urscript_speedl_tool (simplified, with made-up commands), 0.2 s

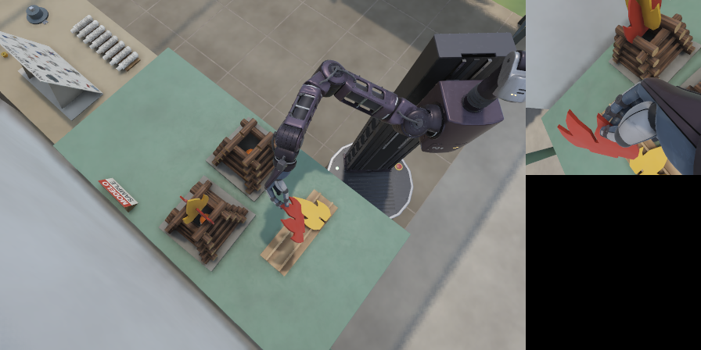R 62 896 207, 40 47 -78, -78 63 -1, 2, tips 13 30 104, 20 43 105, 5 45 105, -9 36 47, -18 35 42. Base. Camera 1225, 0 95 31, 100 0 0

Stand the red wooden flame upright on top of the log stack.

speedl(in_tool([0.003, 0.004, 0.006, -0.01, -0.01, 0.00]), a=5)
rq_move(255)
set_thumb([0.000, 0.000, 0.000])
set_index([0.000, 0.000, 0.000])
set_middle([0.000, 0.000, 0.000])
set_ring([0.000, 0.000, 0.000])
set_little([0.000, 0.000, 0.000])
set_base([-0.107, -0.063, -0.01])
